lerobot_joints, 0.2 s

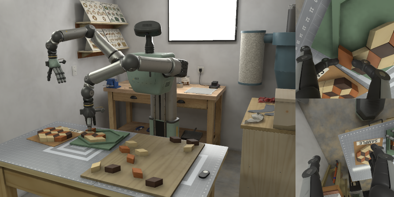R joints -10 137 2 93 -74 45 15, 445 -534 1273, 0 0 -100, 0 100 0, 126, tips 0 -75 145, 23 74 147, 0 74 147, -23 74 147. L joints 104 -17 -118 70 -63 23 43, 505 -144 1004, -1 -1 -100, 72 69 -1, 29, tips 0 26 129, 23 -91 139, 0 -21 131, -23 -92 138. Torso joints 836. Base. Camera 1565 1071 1570, -79 -57 -23, -58 81 -2
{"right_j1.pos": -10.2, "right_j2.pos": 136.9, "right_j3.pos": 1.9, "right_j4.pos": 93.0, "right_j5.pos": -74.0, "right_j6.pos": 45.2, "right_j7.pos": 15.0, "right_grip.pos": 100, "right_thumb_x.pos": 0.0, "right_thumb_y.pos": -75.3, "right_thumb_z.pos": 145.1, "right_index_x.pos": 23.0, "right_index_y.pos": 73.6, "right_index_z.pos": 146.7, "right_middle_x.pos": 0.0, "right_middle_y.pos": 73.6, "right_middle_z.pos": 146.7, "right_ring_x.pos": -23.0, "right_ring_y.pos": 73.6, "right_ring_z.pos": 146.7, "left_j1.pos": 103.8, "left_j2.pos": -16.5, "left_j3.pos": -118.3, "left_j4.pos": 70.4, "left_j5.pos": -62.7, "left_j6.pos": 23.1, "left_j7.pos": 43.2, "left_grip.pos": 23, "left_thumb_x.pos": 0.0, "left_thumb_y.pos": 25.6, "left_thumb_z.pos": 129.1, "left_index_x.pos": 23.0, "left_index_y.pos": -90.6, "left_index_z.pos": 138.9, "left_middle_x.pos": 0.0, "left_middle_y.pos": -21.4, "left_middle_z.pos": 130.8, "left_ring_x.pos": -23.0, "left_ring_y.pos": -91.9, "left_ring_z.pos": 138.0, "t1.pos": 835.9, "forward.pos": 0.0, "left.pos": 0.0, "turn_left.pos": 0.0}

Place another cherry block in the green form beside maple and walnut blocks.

{"right_j1.pos": -10.2, "right_j2.pos": 136.9, "right_j3.pos": 1.8, "right_j4.pos": 93.0, "right_j5.pos": -74.0, "right_j6.pos": 45.2, "right_j7.pos": 15.0, "right_grip.pos": 100, "right_thumb_x.pos": 0.0, "right_thumb_y.pos": -75.3, "right_thumb_z.pos": 145.1, "right_index_x.pos": 23.0, "right_index_y.pos": 73.6, "right_index_z.pos": 146.8, "right_middle_x.pos": 0.0, "right_middle_y.pos": 73.6, "right_middle_z.pos": 146.8, "right_ring_x.pos": -23.0, "right_ring_y.pos": 73.6, "right_ring_z.pos": 146.8, "left_j1.pos": 103.5, "left_j2.pos": -16.7, "left_j3.pos": -118.6, "left_j4.pos": 69.9, "left_j5.pos": -62.5, "left_j6.pos": 23.1, "left_j7.pos": 43.0, "left_grip.pos": 11, "left_thumb_x.pos": 0.0, "left_thumb_y.pos": 22.7, "left_thumb_z.pos": 128.1, "left_index_x.pos": 23.0, "left_index_y.pos": -92.5, "left_index_z.pos": 137.7, "left_middle_x.pos": 0.0, "left_middle_y.pos": -16.6, "left_middle_z.pos": 129.1, "left_ring_x.pos": -23.0, "left_ring_y.pos": -92.9, "left_ring_z.pos": 137.5, "t1.pos": 835.9, "forward.pos": 0.0, "left.pos": -0.1, "turn_left.pos": 0.0}
